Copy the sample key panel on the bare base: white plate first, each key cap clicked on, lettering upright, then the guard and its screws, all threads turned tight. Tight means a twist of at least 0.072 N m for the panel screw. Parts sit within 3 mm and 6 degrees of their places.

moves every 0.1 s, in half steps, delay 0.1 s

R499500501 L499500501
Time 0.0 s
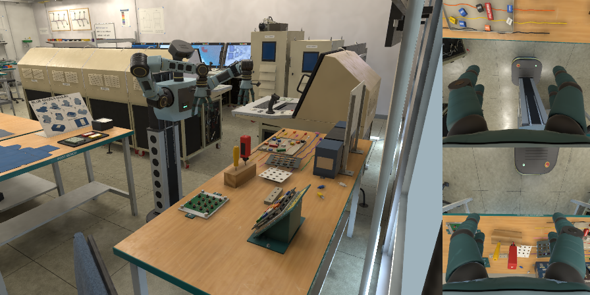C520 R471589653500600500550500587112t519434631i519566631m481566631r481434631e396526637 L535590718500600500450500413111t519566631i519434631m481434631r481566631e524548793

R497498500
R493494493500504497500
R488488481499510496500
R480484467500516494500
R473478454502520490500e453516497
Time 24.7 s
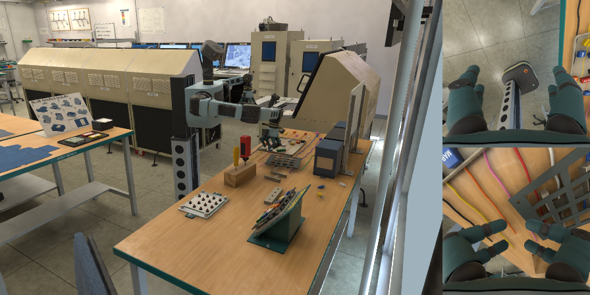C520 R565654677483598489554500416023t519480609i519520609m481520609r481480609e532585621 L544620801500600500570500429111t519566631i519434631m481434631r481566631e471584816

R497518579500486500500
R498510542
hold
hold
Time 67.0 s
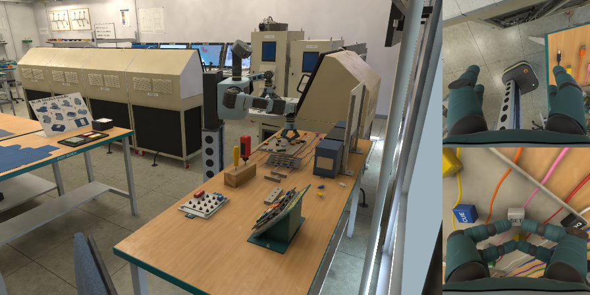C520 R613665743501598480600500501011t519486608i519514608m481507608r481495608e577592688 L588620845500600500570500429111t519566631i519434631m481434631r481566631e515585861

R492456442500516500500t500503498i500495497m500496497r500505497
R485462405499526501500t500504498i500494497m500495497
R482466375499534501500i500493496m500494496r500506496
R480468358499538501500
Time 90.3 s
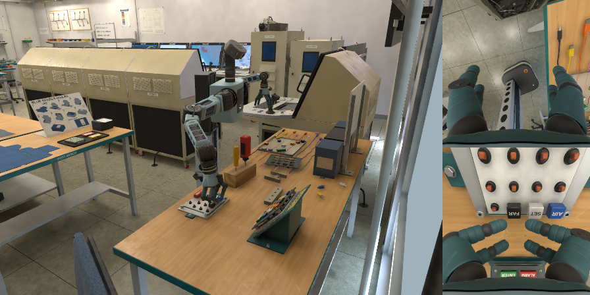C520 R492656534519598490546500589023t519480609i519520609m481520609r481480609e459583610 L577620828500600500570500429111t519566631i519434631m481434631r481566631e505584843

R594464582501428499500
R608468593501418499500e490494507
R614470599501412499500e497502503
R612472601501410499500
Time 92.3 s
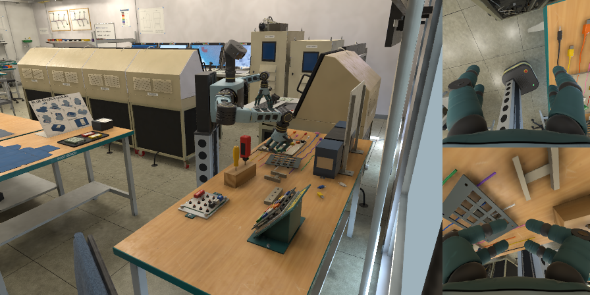C520 R569641635487598516422499438024t519480609i519520609m481520609r481480609e507579597 L577620828500600501570500429111t519566631i519434631m481434631r481566631e505585844

R523512648503412500500e628500529
R515514652503414500500e633502543
R510516655503414500500e635500558
R502520656503414497500
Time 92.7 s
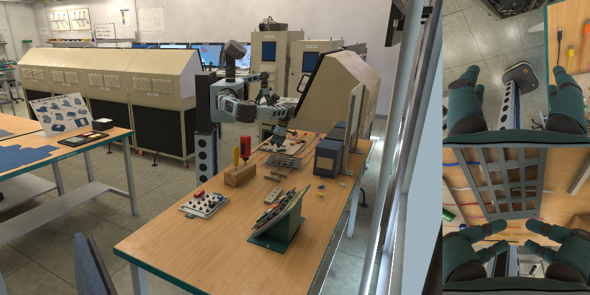C520 R573643659480598508460499408024t519480609i519520609m481520609r481480609e525579602 L577620828500600501570500429111t519566631i519434631m481434631r481566631e505585844

R498522654503416497500
R493524654501418499500
R491526653501420499500
R488528652503420500500
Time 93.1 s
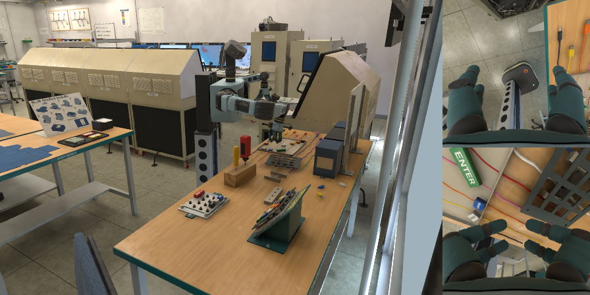C520 R572647686479598496512499401024t519480609i519520609m481520609r481480609e548580618 L577620828500600501570500429111t519566631i519434631m481434631r481566631e505585843

R486528652504420499500
R486530649504422499500
R484530648503424497500
R486526630503432497500
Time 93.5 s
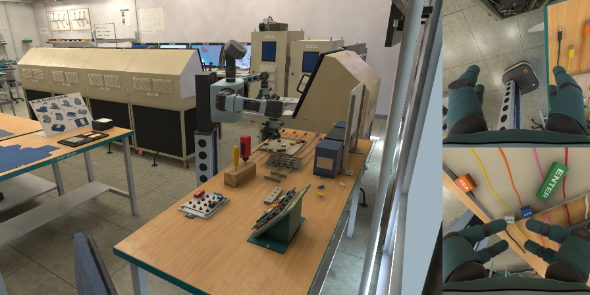C520 R571653714482598487558500419024t519480609i519520609m481520609r481480609e564585643 L577620828500600500570500429111t519566631i519434631m481434631r481566631e505585843

R486520600503448497500
R490514563503466497500
hold
hold
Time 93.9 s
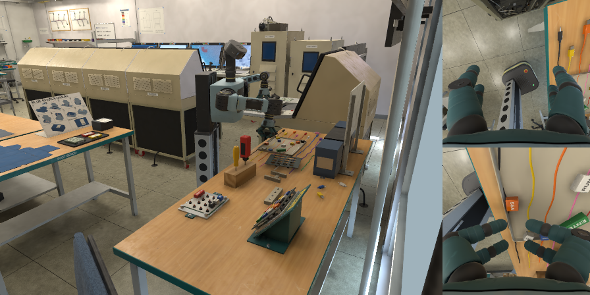C520 R569656731487598483580500440024t519480609i519520609m481520609r481480609e568587664 L577620828500600500570500429111t519566631i519434631m481434631r481566631e505585843

R500500500
hold
hold
R496514501
R494528500
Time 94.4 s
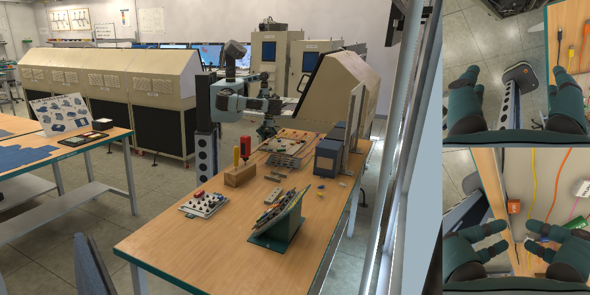C520 R569656731488598483581500441024t519480609i519520609m481520609r481480609e568587666 L577620828500600500570500429111t519566631i519434631m481434631r481566631e505585843

R494538500
R493538498
R496534498
R496528498t500505500i500495500m500495500r500505500
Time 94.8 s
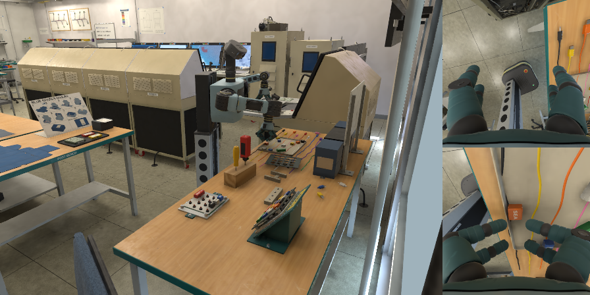C520 R568662731488598483581500441024t519480609i519520609m481520609r481480609e567590667 L577620828500600500570500429111t519566631i519434631m481434631r481566631e505585843

R499516499
Rt500505500i500495500r500505500
Rt500505500i500495500m500495500r500505500
Rt500500499i500501500m500495500r500505500
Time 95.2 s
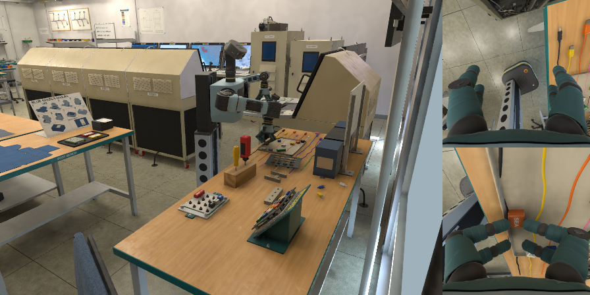C520 R568666731488598483580500441014t519485609i519516609m481515609r481485609e567592667 L577620828500600500570500429111t519566631i519434631m481434631r481566631e505585843

Rt500499499i500501500r500505500
Rm500495500r500505500
Rm500495500r500505500
Rm500495500r500505500
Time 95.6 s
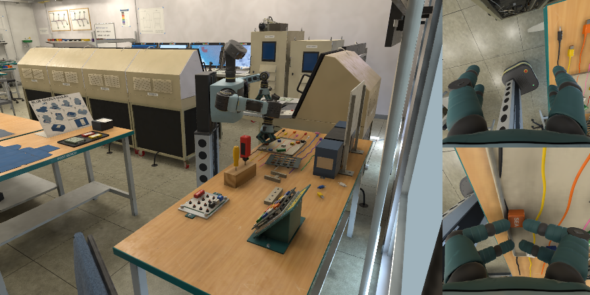C520 R568666731488598484581500441015t519485609i519516609m481511609r481490609e567592667 L577620828500600500570500429111t519566631i519434631m481434631r481566631e505585844

Rm500495500r500504500
Rt500502499i500497498m500499498r500502498
Ri500495497m500498497r500503496
R497498500t500503499m500497497
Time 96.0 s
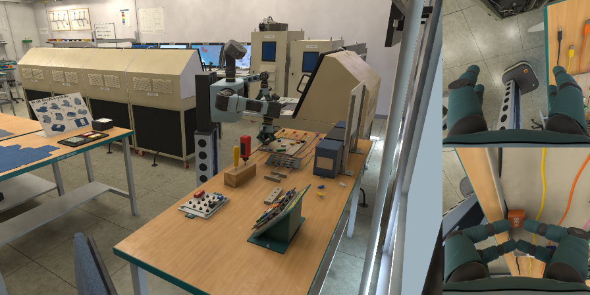C520 R568666731488598483580500441014t519485608i519515608m481507609r481494609e567592667 L577620828500600500570500429111t519566631i519434631m481434631r481566631e505585843

R497482497
R499466493500504500500i500496499r500504498
R501456472500516500500t500503499m500496498
R503456448500532500500t500503498i500495498r500505497
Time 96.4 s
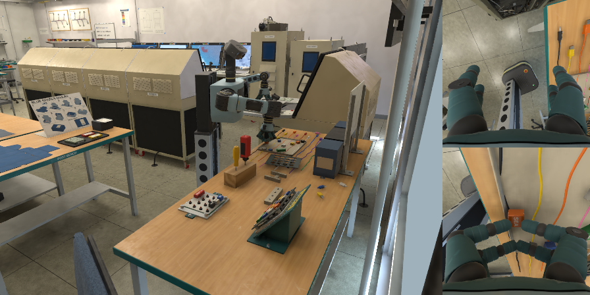C520 R568662731488598484579500439011t519486609i519514608m481507608r481494608e567590666 L577620828500600500570500429111t519566631i519434631m481434631r481566631e505585843

R508460411500554500500t500504497i500494496m500495496r500505496
R512462386500572503500m500494496r500506496
R512464369500582503500t500505497i500492495m500493495r500507495
R511464365499586501500
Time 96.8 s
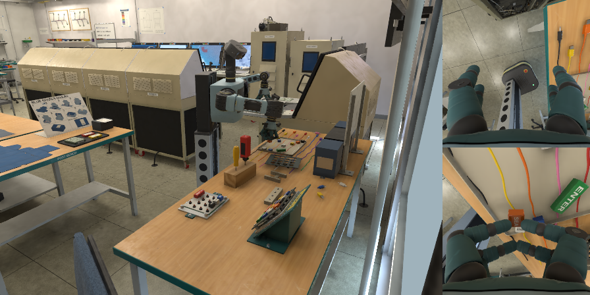C520 R570655715483598490554501416011t519487608i519514608m481506608r481495608e566587650 L577620828500600500570500429111t519566631i519434631m481434631r481566631e505585843

R510466363499586501500t500506497i500491494m500492495r500508495
R508466364499586501500t500506496i500490493m500492494r500508494
R509468366499586501500m500491494r500509493
R507470366497586503500t500507495i500489492m500491493e402478400
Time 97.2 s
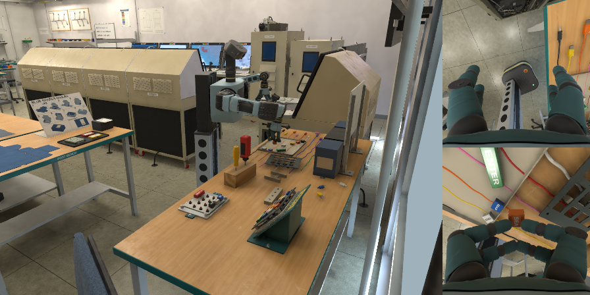C520 R572649691480598501503501400011t519487608i519514608m481506608r481495608e554583624 L577620828500600500570500429111t519566631i519434631m481434631r481566631e505585843

R505472367497586503500e396476411
R501472368500586503500
R499474370499586501500
R496474372499586501500
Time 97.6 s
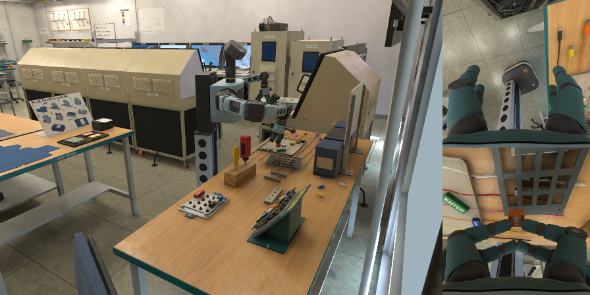C520 R574643667482598511451501413011t519487608i519514609m481506608r481495608e535579607 L577620828500600500570500429111t519566631i519434631m481434631r481566631e505585843

R494478375499586501500
R489480376499586501500
R485482378499586501500
R482484380499586501500
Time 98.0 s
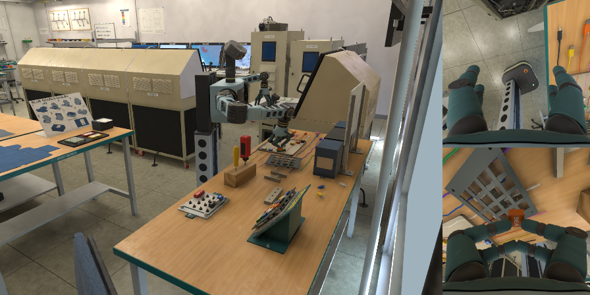C520 R573639645490598519413501450011t519487608i519514609m481506608r481495608e514579599 L577620828500600500570500429111t519566631i519434631m481434631r481566631e505585844

R478486384499586501500
R475488387499586501500
R469490390499586501500
R463494392499584501500
